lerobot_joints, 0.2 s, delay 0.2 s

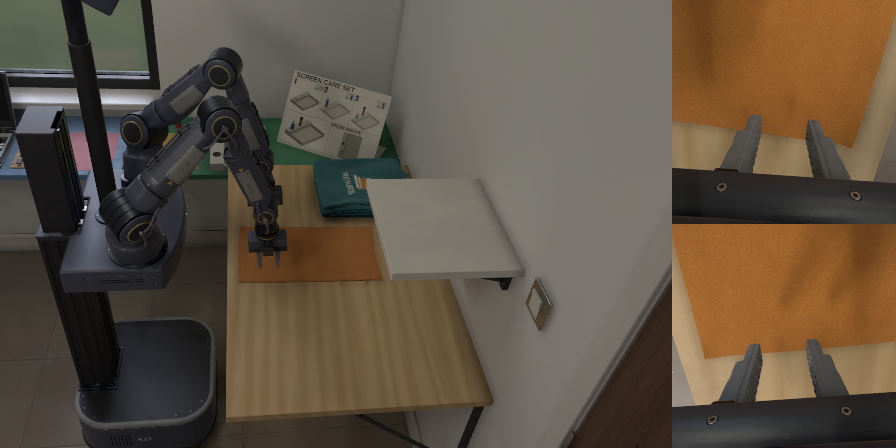R joints -34 56 -29 112 20 19 87, 424 -100 863, 6 5 -100, 100 -1 5, 40. L joints -29 54 -24 112 7 18 97, 425 103 862, 5 -6 -100, -100 0 -5, 40. Torso joints 592. Base. Camera 337 -1443 2172, 16 75 -64, 99 -13 9
{"right_j1.pos": -33.8, "right_j2.pos": 55.6, "right_j3.pos": -29.1, "right_j4.pos": 111.8, "right_j5.pos": 20.4, "right_j6.pos": 18.9, "right_j7.pos": 86.6, "right_grip.pos": 36, "left_j1.pos": -28.8, "left_j2.pos": 53.9, "left_j3.pos": -23.8, "left_j4.pos": 111.7, "left_j5.pos": 7.0, "left_j6.pos": 17.8, "left_j7.pos": 97.0, "left_grip.pos": 36, "t1.pos": 592.1, "forward.pos": 0.0, "left.pos": 0.0, "turn_left.pos": 0.0}

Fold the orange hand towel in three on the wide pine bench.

{"right_j1.pos": -35.9, "right_j2.pos": 53.8, "right_j3.pos": -28.3, "right_j4.pos": 119.4, "right_j5.pos": 21.2, "right_j6.pos": 16.5, "right_j7.pos": 86.8, "right_grip.pos": 39, "left_j1.pos": -30.7, "left_j2.pos": 52.1, "left_j3.pos": -23.4, "left_j4.pos": 119.2, "left_j5.pos": 8.0, "left_j6.pos": 16.1, "left_j7.pos": 97.2, "left_grip.pos": 39, "t1.pos": 592.0, "forward.pos": 0.0, "left.pos": 0.0, "turn_left.pos": 0.0}
